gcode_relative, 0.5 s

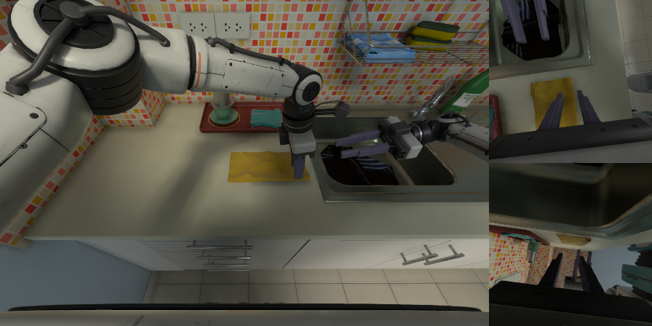R 526 -300 85, 2 95 -32, -100 2 0, 40. L 467 -156 58, 0 -21 -98, -100 -1 0, 36. Base. Head 0 50. Camera 147 0 470, 64 0 -77, 0 -100 0

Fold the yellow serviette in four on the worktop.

T2 G91 G1 X0.8 Y-3.5 Z-33.3
